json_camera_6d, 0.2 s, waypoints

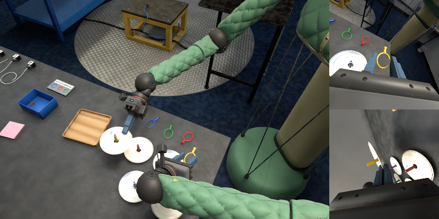R -147 82 936, -34 90 -27, 22 36 91, 2. L 81 166 847, 56 -23 80, 83 15 -54, 39. Camera 887, 0 -63 -77
{"right": {"position": [-0.147, 0.082, 0.936], "rotation": [-0.915, -0.249, 0.318, 0.218, 0.358, 0.908], "gripper": 0.002}, "left": {"position": [0.081, 0.166, 0.847], "rotation": [-0.003, -0.961, -0.276, 0.830, 0.151, -0.536], "gripper": 0.039}}

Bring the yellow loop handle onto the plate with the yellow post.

{"right": {"position": [-0.146, 0.079, 0.939], "rotation": [-0.911, -0.253, 0.326, 0.221, 0.366, 0.904], "gripper": 0.000}, "left": {"position": [0.069, 0.155, 0.846], "rotation": [-0.149, -0.963, -0.226, 0.833, 0.000, -0.553], "gripper": 0.029}}
